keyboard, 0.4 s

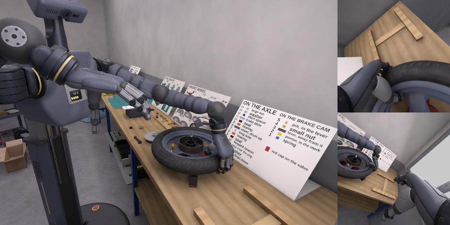R -106 157 381, 25 97 7, 93 -26 27, 96, tips 15 -11 124, 21 103 125, 4 105 126, -13 105 122, -28 103 103. L 191 446 634, -21 94 28, -51 -35 79, 64, tips 15 -6 124, 21 -85 126, 4 -84 125, -12 -85 122, -28 -82 109. Base. Camera 523, 1 34 94, 100 -2 0

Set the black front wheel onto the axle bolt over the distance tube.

L> a1 f4 z5 thumb 0 19 1 index -1 -14 0 middle 0 -9 1 ring 0 -7 0 little -1 -5 0
